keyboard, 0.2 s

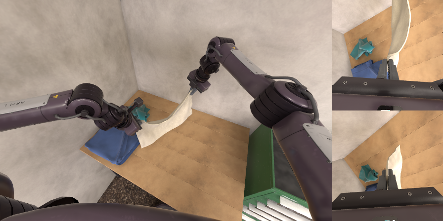R 143 474 548, -18 95 24, 58 30 -76, 3. L -124 476 342, 22 84 50, 58 30 -76, 4. Base. Head 9 49. Camera 1606, 0 75 66, 100 0 0

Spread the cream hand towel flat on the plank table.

R> d1 f12 x3 L> f12 s1 k1 x4
